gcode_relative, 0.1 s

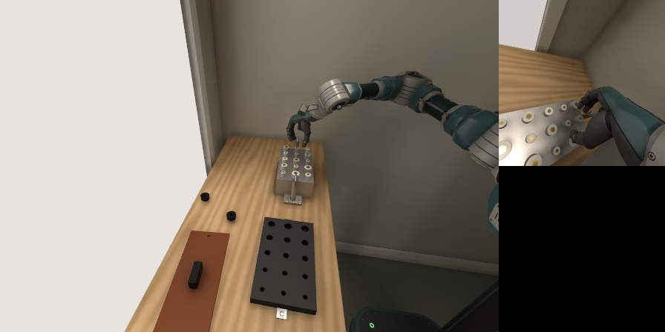R 526 -386 1002, -1 0 -100, 68 -73 0, 44, tips 15 17 124, 24 76 125, 6 76 125, -10 41 66, -22 39 59. Base. Camera 583 391 1439, 13 -80 -59, -99 -15 -1

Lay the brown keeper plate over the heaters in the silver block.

G91 G1 X-1.1 Y-1.5 Z0.0
M100 (base) 4.4 6.3 0.3
